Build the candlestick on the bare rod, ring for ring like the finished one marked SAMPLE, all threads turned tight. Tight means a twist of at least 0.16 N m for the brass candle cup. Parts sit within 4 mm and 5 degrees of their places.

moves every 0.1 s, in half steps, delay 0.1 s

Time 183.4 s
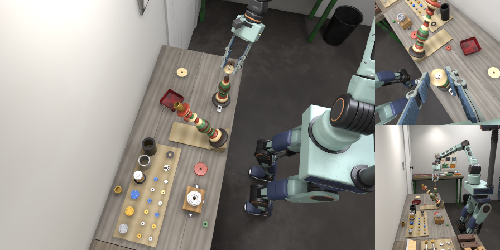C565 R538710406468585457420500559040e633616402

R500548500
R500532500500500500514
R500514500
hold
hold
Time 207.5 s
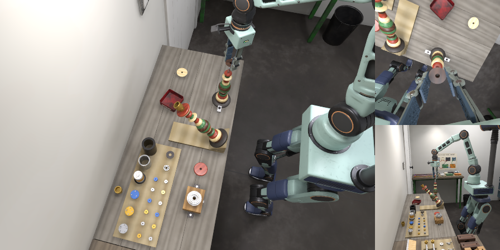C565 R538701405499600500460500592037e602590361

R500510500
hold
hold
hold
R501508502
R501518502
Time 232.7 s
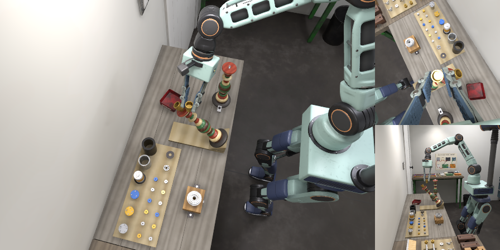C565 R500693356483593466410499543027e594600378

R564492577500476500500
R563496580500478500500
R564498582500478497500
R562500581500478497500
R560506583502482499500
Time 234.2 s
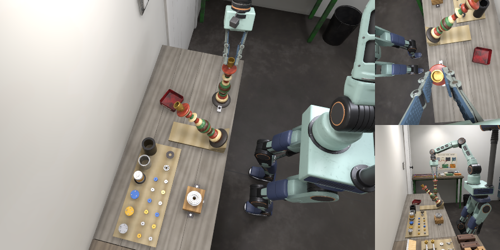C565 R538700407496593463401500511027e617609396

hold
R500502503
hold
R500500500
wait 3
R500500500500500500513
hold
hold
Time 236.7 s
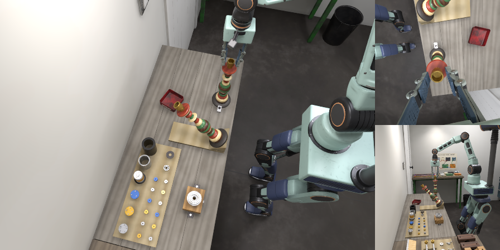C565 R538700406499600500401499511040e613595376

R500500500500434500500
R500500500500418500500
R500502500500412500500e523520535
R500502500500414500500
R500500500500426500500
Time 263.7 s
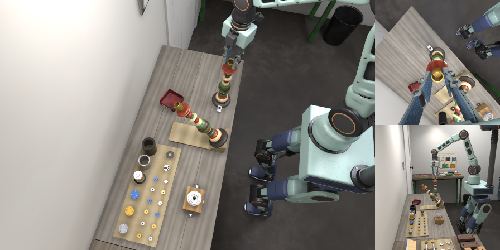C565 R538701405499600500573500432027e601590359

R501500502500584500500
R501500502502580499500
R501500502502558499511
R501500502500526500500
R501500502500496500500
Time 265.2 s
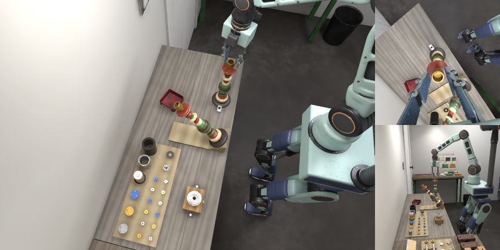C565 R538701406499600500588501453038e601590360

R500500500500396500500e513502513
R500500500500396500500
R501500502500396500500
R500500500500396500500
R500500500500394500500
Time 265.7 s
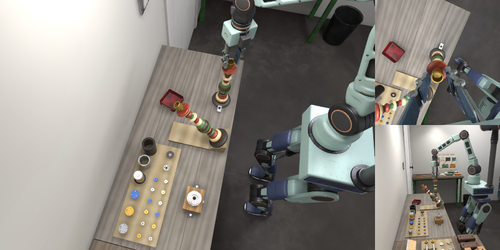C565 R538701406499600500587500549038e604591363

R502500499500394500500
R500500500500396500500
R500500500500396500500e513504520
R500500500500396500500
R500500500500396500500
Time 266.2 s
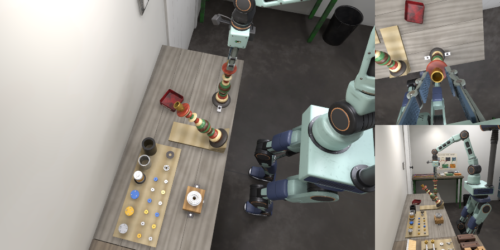C565 R538701406499600500505500600038e606591366

R499500498500396500500
R500500500500396500500
R500500500500394500500e516508523
R500500500500398500500
R501500502500416500500
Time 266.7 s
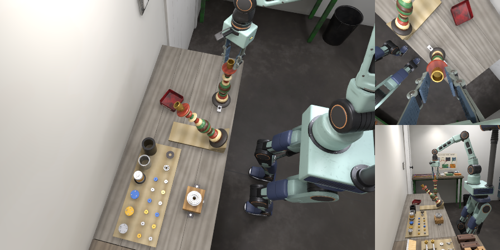C565 R538701405499600500419499559038e610593371

R500500500500438500500
R499500498500466500500
hold
hold
hold
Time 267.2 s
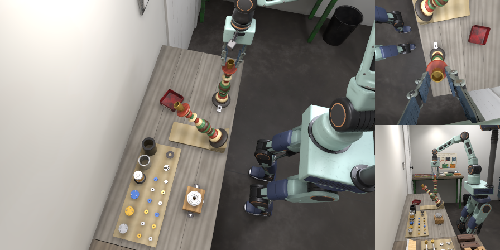C565 R538701405500600500401499514038e612594374

R501502502500516500480
R500502500500536500500
R500500500500558500500
R500500500500576500500
R500500500500592500500
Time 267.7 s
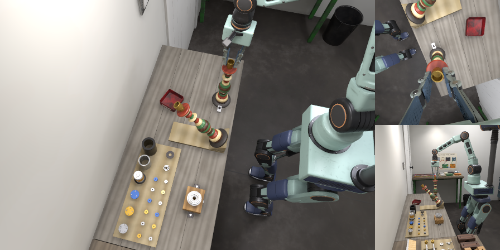C565 R538701406499600500408499539027e611593373

R500500500500602500500e489494483
R500500500500606500500
R500500500500604500500
R498500501500590500500
R498500501500576500500
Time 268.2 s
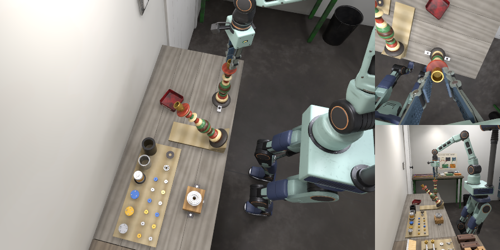C565 R538701405499600500477500597027e607592367

R498500501500568500500
R498500501500566500500
R498500501500568500500
R498500501500568500500
R498500501500568500500e498500497
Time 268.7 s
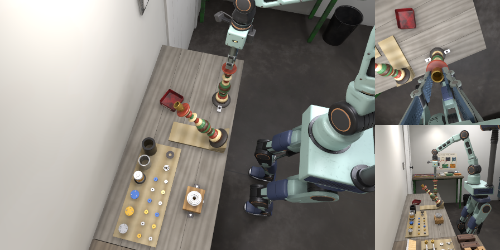C565 R538701405499600500543500590027e605591364

R498500501500568500500
R500500503500568500500
R500498503500568500500
R500498503500568500500
R500498503500568500500
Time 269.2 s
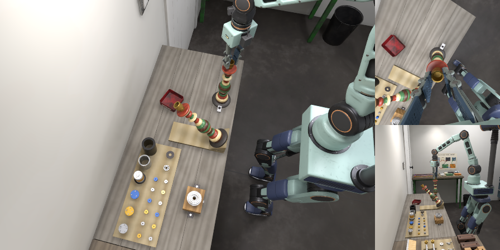C565 R538701405499600500589501546027e603591363

R500498503500566500500
R500498503500568500500
R500498503502568499500
R501498502502568499500
R501498502500566500500
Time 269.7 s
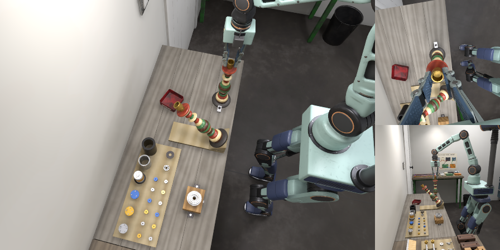C565 R538701405499600500598501482027e602590361

R501498502500568500500
R501498502502570499500e500500500
R500500500500484500500e501500502
hold
hold
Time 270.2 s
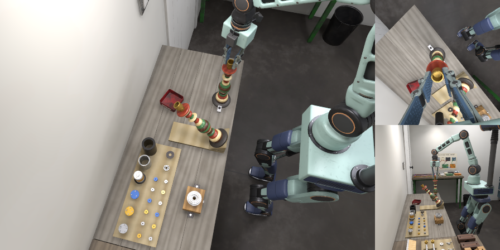C565 R538701405499600500585501447027e601590360

hold
hold
R499500498500540500500
R499500498500576500500
R500500500500558500500
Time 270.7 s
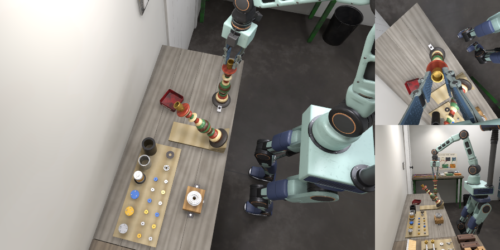C565 R538701405499600500582501443027e601590359

R501500502500522500500
hold
hold
R501500502500512500500
R501500502500522500500
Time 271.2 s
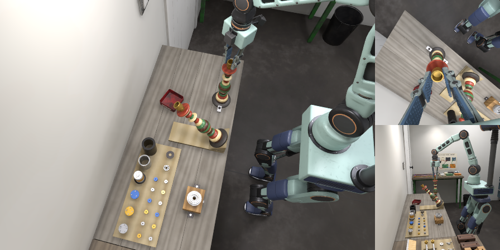C565 R538701405499600500564501423027e600590358

R500500500500516500500
hold
hold
R499500498500512500500
R499500498500522500500
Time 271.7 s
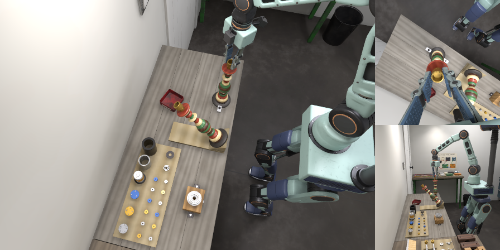C565 R538701405499600500557500418027e600590358

R500500500500516500500
hold
hold
R502498499500504500533
R502496499
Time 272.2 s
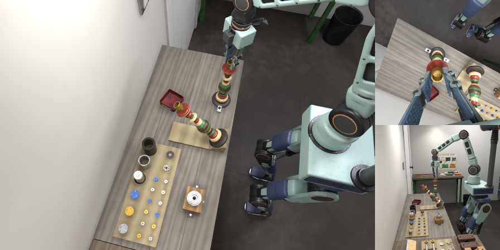C565 R537701405499600500549501413027e600590358

R500494500
R498492501
R500484500
R500470500
R501448502
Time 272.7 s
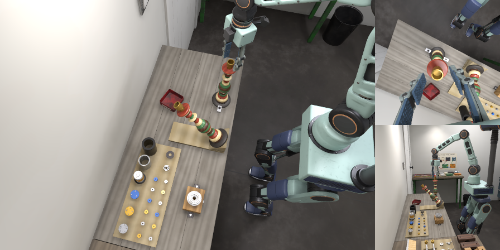C565 R538698405499600500548500412060e601590357

R501428502
R500414500
R500412500
R500426500
R500446500
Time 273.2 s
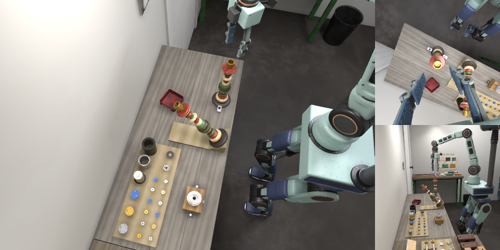C565 R538677405498600500548501412060e605588352

R500472500
hold
hold
hold
hold
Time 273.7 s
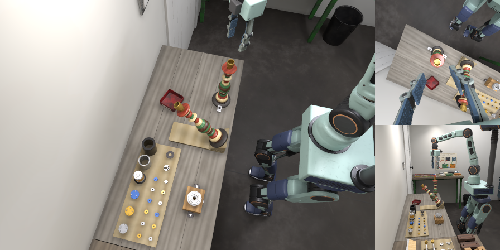C565 R538672405499600500548500412060e606587350

hold
hold
hold
hold
hold
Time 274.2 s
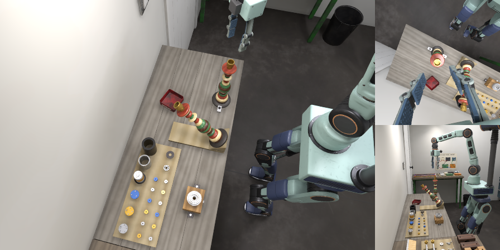C565 R538672405499600500548500412060e606587351

done
